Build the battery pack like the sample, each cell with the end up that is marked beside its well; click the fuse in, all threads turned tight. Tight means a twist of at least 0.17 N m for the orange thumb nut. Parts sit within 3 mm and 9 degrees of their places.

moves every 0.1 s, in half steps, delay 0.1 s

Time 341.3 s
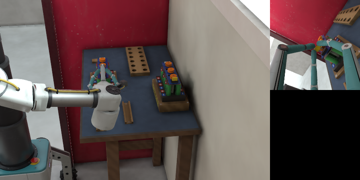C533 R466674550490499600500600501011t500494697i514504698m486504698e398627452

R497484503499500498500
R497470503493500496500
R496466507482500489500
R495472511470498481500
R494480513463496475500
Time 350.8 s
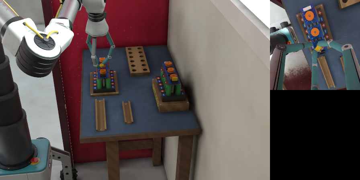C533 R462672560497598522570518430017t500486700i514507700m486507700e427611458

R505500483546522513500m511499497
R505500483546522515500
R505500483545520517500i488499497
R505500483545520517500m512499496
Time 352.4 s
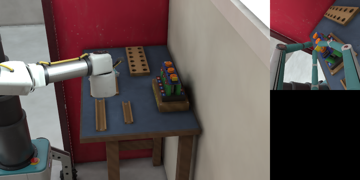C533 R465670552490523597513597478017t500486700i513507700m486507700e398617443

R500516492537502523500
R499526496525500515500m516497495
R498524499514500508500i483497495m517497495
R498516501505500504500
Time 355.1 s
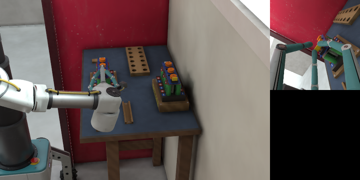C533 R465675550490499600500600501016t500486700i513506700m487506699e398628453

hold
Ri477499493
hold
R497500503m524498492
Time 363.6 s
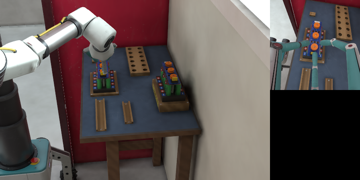C533 R465667553493576565598519489032t500478699i520512699m481511699e407608440

R497492520463452461500
R497494520463448463500
R497494520462446467500
R496494522463446469500
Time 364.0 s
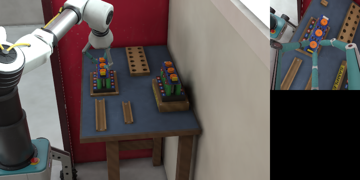C533 R465667555495589545598497517032t500478699i520512699m481511699e417610448

R497494520462444473500
R497496520461442477500
R497496520460442481500
R496500522461442485500
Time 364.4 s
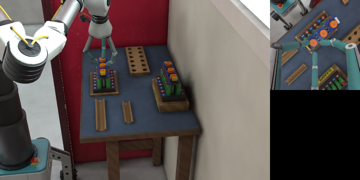C533 R465668557497598522586491551032t500478699i520512699m481511699e428611459

R497520520462444487500
R497542518467450491500e545500562
R497554512476466496500
R496550505
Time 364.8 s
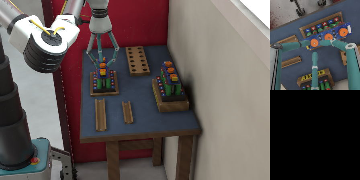C533 R465673558499600502566499575032t500478699i520512699m481511699e437611471

R496532501
hold
R498504501
hold
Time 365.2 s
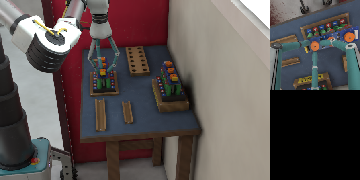C533 R465678558500600500564501576032t500478699i520512699m481511699e437612472

hold
hold
Rt500505500i496497500m504498500
Rt500510500i491495500m508495500
Rt500504499i495497499m506497499
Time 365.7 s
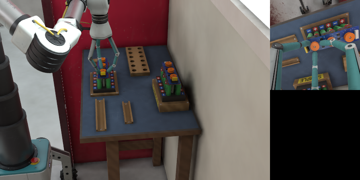C533 R465678558500600500565500576023t500482699i515509699m484509699e437612472

Rt500510496i487493495m513493495
Rt500517493i479488490m521488490
Rt500515495i481489492m519489492
hold
Ri482490493
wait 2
R499496502500502500500
R499496502500508500500
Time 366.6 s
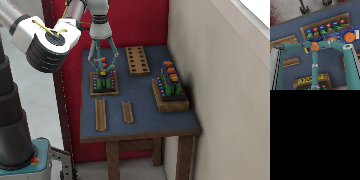C533 R465678558500600500565500576018t500484698i513507698m486508698e437612472

R499496502500516500500
R498496501500524500500
R498496501501530498500
R498496501501532498500i481492492m517487492
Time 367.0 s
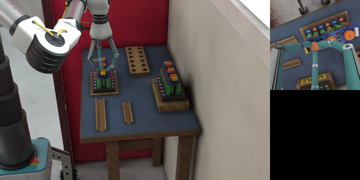C533 R465678558499600500572500569018t500484698i514506698m487509698e436614472

R498496501498532499500
R498496501498532499500t500516495i476492491m519484491
R499496504500532500500t500516494i475493490m519482490
R497496503500534500500i474494490m518481490
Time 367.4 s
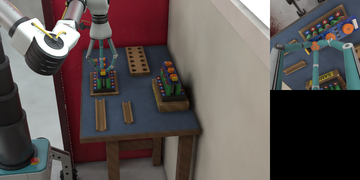C533 R465678558500600500584500554018t500485698i515504698m489510698e435615473

R497498503500530500500i473496490
R498502501500522500500t500513496i481492493m518487492
R498502501500516500500t500514495i479491492m519486491
R498502501500512500500
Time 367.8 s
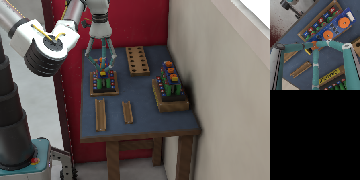C533 R465677558500600500591500540012t500488697i512503697m491509697e434617473

R498504501500512500500
R497502503500512500500
R495502503500512500500
R497504503498510499500
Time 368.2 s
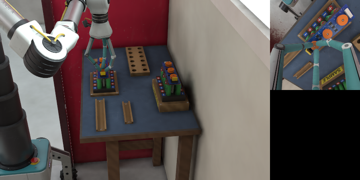C533 R465677558500600500594500534013t500488697i513502697m492510697e434617473

R497504503498510499500
R497504503500510500500
R497504503500512500500
R497504503500512500500
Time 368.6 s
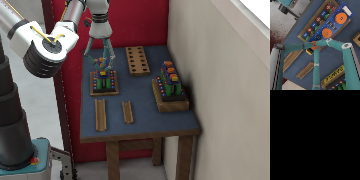C533 R465677558500600500596500528013t500488697i513502697m492510697e433618474

R497504503500512500500
R497504503500512500500
R497504503500512500500
R497504503498512499500
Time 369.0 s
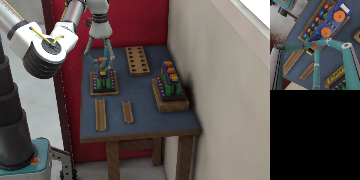C533 R465677558500600500598500521013t500488697i513501697m493511697e433619474

R497504503498510499500
R497504503500510500500
R497504503500508500500
R497504503500506500500
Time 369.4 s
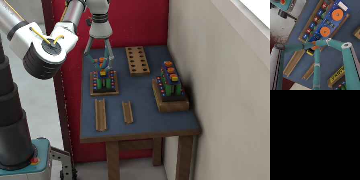C533 R465677558500600500599500516013t500488697i514501697m493512697e433619474

hold
hold
R497498503500494500500i478493491m517484491
R497494503500482500500t500509498i484497495m511488495
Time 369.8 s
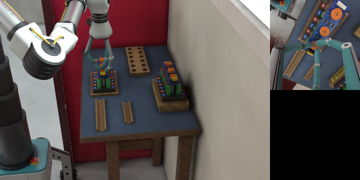C533 R465677558500600500599500514013t500488697i513501697m493512697e433619474

R497492503500452500500t500498501i497504500m498495500
R495494503501422498500t500491503i505509503m490500502
R496494501501400498500t500490503i508510503m488500502
R496496499500396500500m490502502e517460482
